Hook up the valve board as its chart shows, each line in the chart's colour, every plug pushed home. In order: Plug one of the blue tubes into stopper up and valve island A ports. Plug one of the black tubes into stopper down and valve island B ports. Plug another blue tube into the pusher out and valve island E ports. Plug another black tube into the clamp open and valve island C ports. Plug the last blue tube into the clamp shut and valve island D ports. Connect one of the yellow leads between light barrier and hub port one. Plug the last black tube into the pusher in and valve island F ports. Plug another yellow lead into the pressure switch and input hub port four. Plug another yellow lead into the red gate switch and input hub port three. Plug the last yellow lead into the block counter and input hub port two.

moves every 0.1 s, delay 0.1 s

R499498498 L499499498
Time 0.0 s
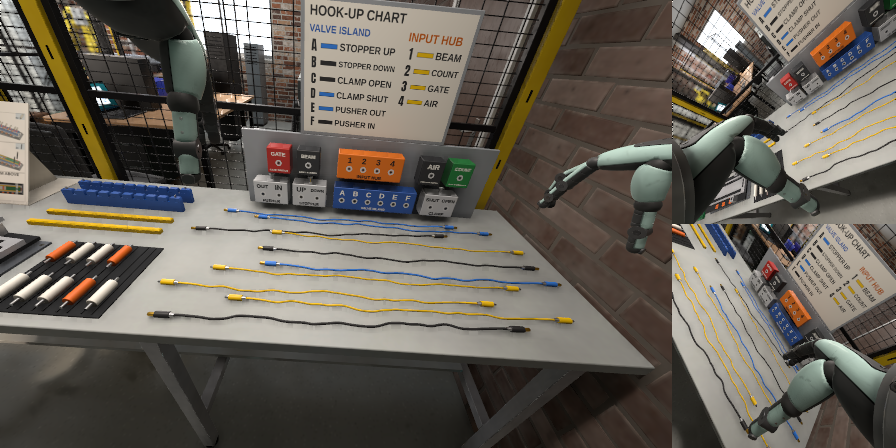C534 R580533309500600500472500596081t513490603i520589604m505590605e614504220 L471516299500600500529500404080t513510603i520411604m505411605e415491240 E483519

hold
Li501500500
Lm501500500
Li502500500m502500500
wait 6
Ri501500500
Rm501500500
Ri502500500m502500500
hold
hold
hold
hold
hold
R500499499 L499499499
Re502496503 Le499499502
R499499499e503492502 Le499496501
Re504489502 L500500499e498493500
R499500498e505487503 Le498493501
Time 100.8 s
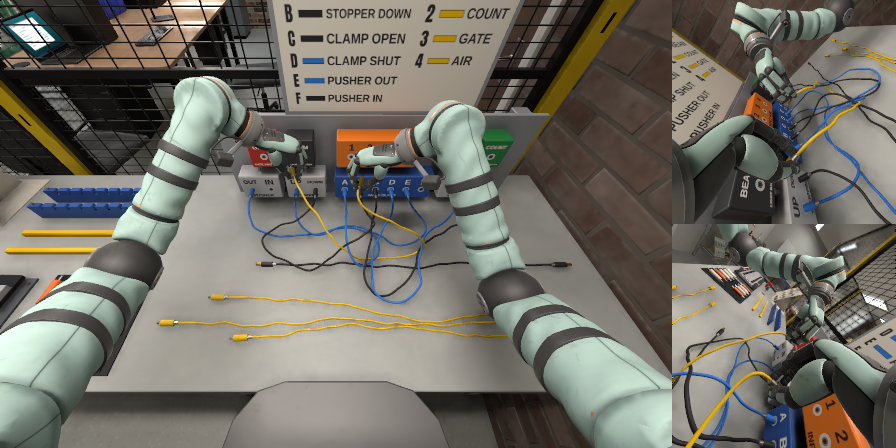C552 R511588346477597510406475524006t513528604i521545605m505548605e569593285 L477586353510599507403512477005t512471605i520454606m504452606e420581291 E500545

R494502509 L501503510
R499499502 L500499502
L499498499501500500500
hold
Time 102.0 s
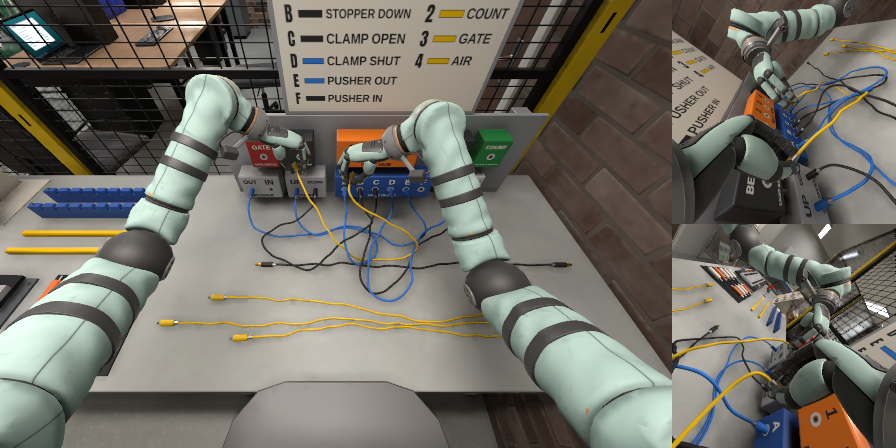C552 R508589350476596511406474521006t513528604i521545605m505547605e565591287 L478588359511599508403512480005t512471605i520453606m504452606e424579293 E500545

hold
L500498499
R500498502500498500500 L501499500500502501500
R501498507500496500500 L502499502500507503500
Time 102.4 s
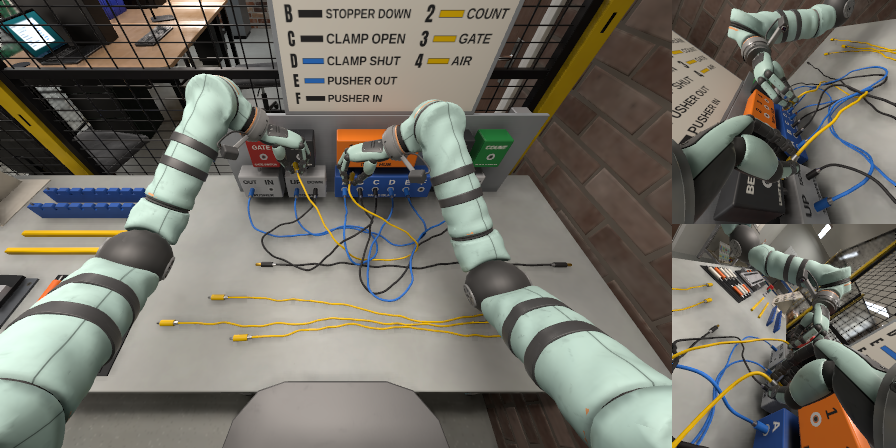C552 R508589351476596511406474520006t513528604i521545605m505547605e565591287 L478588359511599508403512481005t512471605i520453606m504452606e424579293 E500545

R503499514500494499500 L502500504500510504500
R503498520501491499500 L502500505500511504500
R503498520501489500500 L502499504500511504500
R502498516501489500500 L501499503501510504500
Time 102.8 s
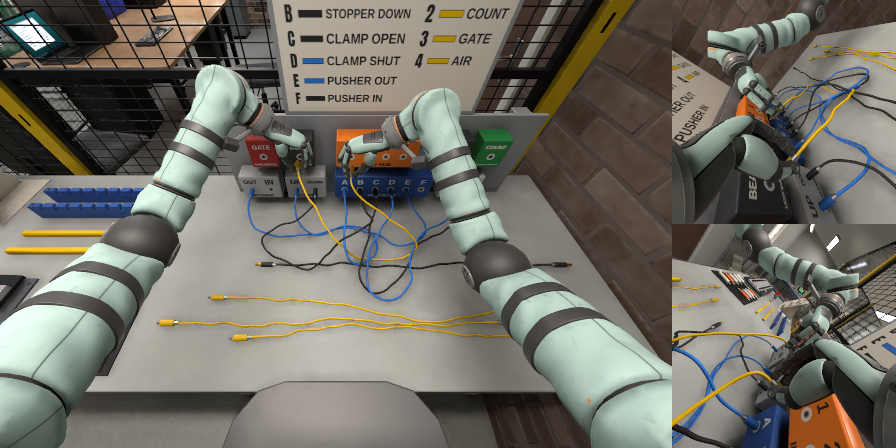C552 R509590358475597508404475509006t513528604i521545605m505547605e563584291 L478589361506600506400506496005t512471605i520453606m504452606e428574296 E500545

R501497511501492499500 L500499503501508503500
R500497507 L500498504
R500497505 L500497505
R500498505 L500498505
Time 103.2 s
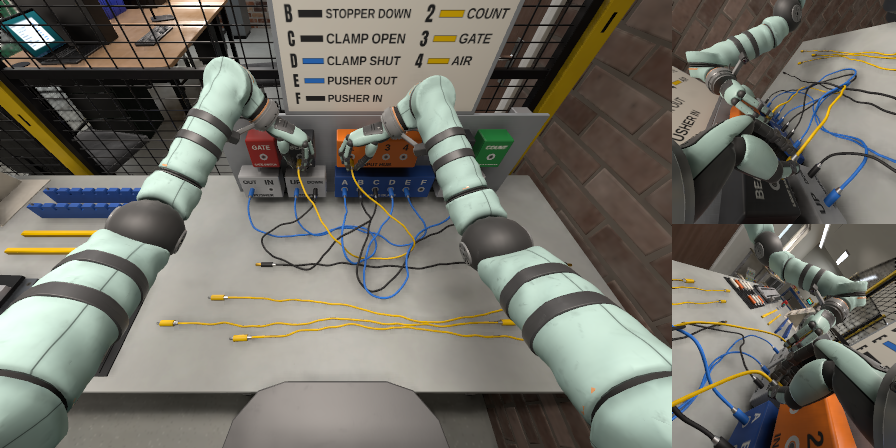C552 R510589363475597506403475499006t513528604i521545605m505547605e560575296 L479589363503600506400503505005t512471605i520453606m504452606e432568299 E500545

R500499505501500500500 L500498505501500500500
R501499505503501500500 L499499505502500500500
R501500505504501500500 L499500505503499500500
R502501506504501500500 L499500505504499500500
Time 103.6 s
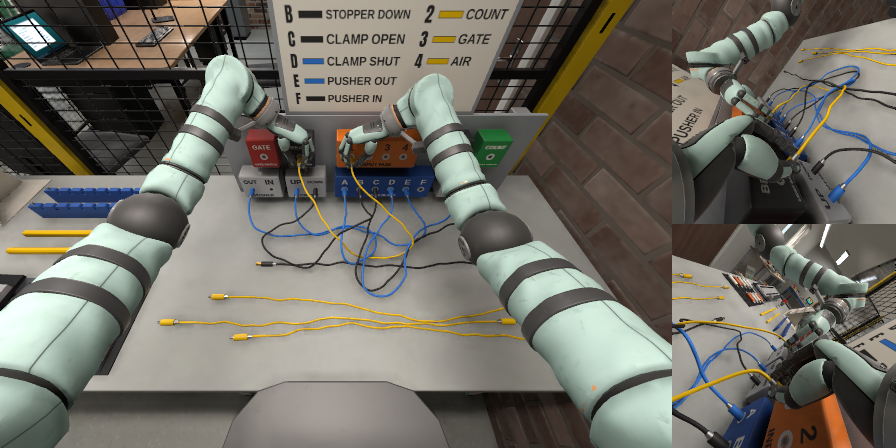C552 R510589366475596508403475499006t514528604i521545605m505548606e559573298 L479589366503600508400503505005t513471605i521453606m505452606e434566301 E500545

R502501507504502500500 L498501507503500500500
R502501508504502500500 L497502508503500500500
R502502507 L498502507
R502502506 L497502506
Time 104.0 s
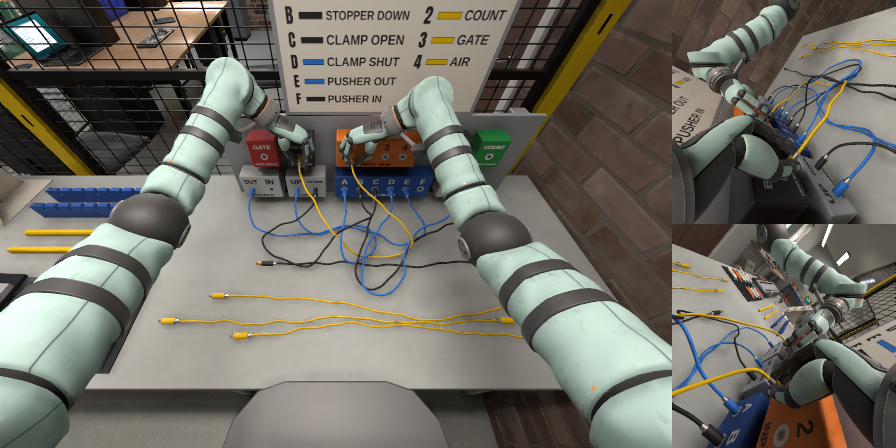C552 R510590369475596514403475499006t515529604i521546605m505548606e559574299 L478590369504599512400503505005t514470605i521452606m505452606e434566302 E500545

L497501505501499500500
R501500505 L499500505
R500500505 L500499505
hold
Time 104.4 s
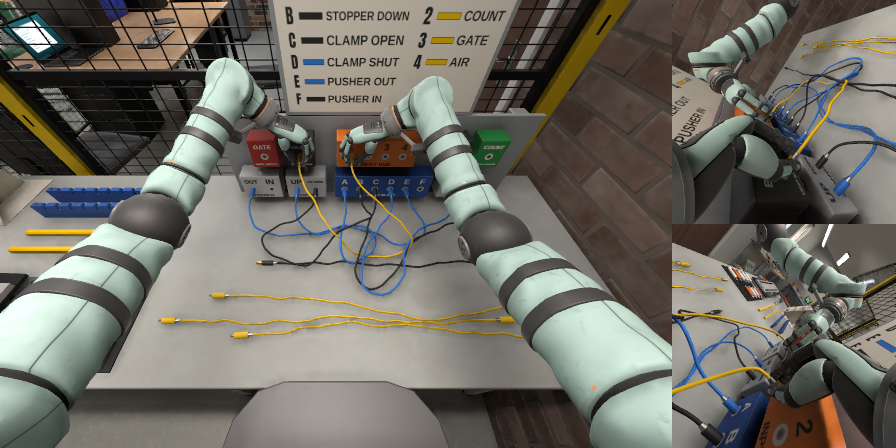C551 R510590369475596514403475499006t515529604i521546605m505549606e559573300 L478590370504599513400503505005t515470605i521452606m505451606e434566302 E500545

hold
R501501502m500489495 L499500503t500480492
R501501500t499512495i498495498m500493496 L499500501t499486495i497507497m500507496
R501500499t498501499i499503500m500502499 L499500499t498498498i499498498m501499498
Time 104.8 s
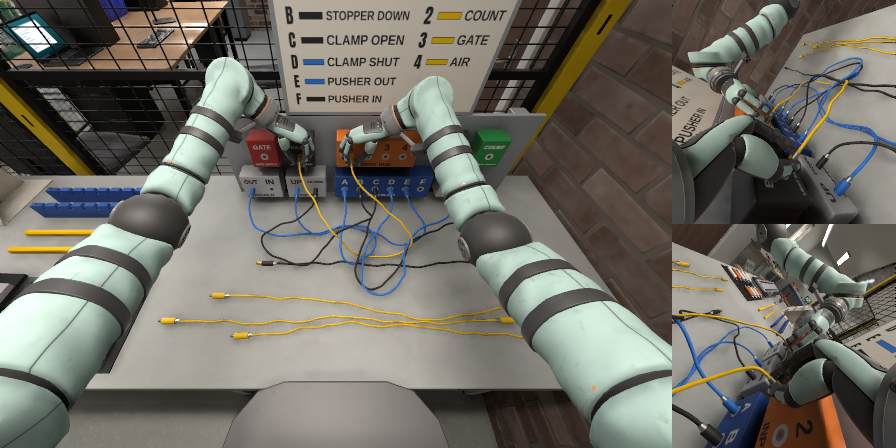C552 R510590369475596514403475499006t515529604i521546605m506549606e559574299 L478589369504599513400503505005t515470605i521452606m505451606e434566302 E500545

R501497498t497494500i499509500m500507499 L499497498t498507499i499492499m501493499
R501489494500501500500t497493500i499510500m500508499 L499489495500499500500t498509499i500492499m500492499
R503480489500503500500t498492501i499509500m500507500 L500480489500497500500t498509500i500492500m500493500
R512479480499507499500t499496500i500504500m500503500 L499478480500493500500t499505500i500497500m500497500
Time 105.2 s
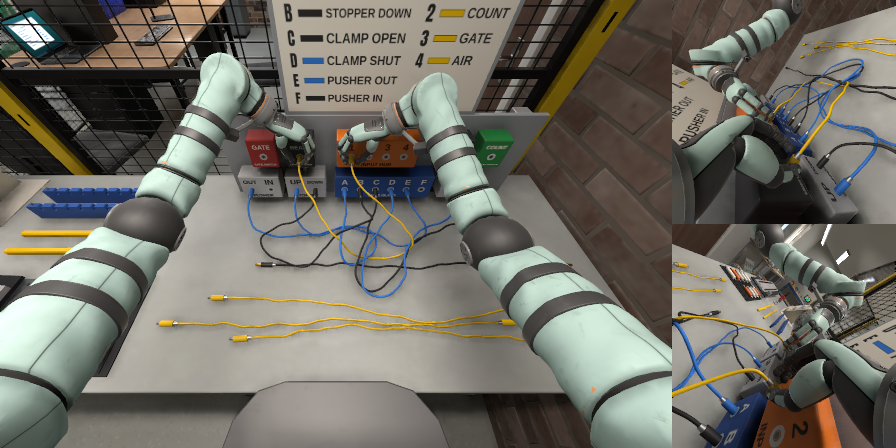C552 R510587366475596514403475501019t513524604i520555605m506555605e561575296 L478587366504599513400503504018t513476604i520445605m505445605e432567299 E500545

R523483473498512499500t500499500i500501500 L496483474499488500500t500501500
R534493474498515499500i500499500e528524483 L495493473499484499500m500501500
R541502478497517499500e530523480 L495502477498482499500
R546506481496517499500e533520478 L494506481498482499500
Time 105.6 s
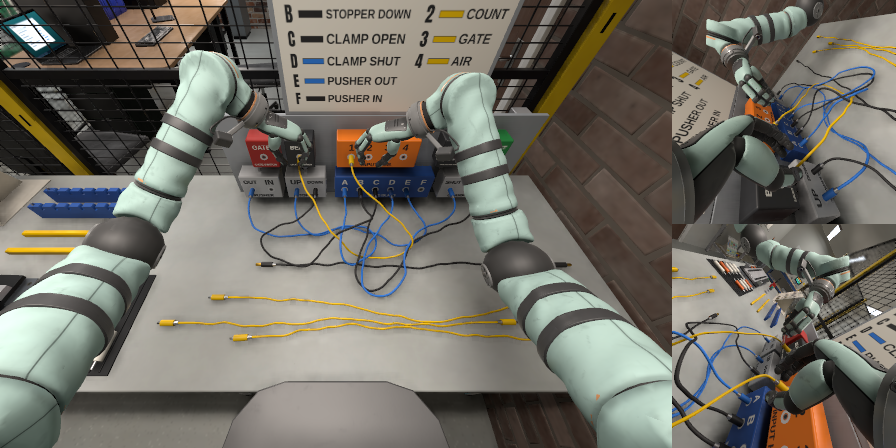C552 R522582356480597517405477520023t513522604i520557605m506557605e571584291 L476582357501599513401503484023t513478604i520443605m506443605e422573296 E500545

R550508482495517499500e534516477 L493507483498482499500
R551507483496517499500e533513476 L493507483498482499500
R551506484496517499500e532509476 L493506483499483500500
R551506484496516498500e530507476 L493506484499484500500
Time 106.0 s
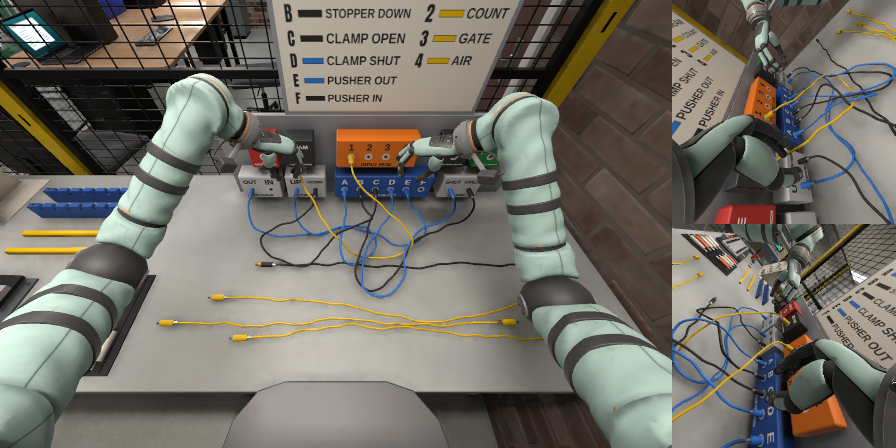C552 R544585348486598516413480545023t513522604i520557605m506557605e586592280 L473585349499599511410504457022t513478604i520443605m505443605e414581289 E500545

R552506485497515498500e528505475 L493505485499484499500
R552506486497516499500e526504475 L493506486499484499500
R552507486496516499500e524502475 L493506486498484500500
R552507486496515498500e522501475 L492507486498485500500
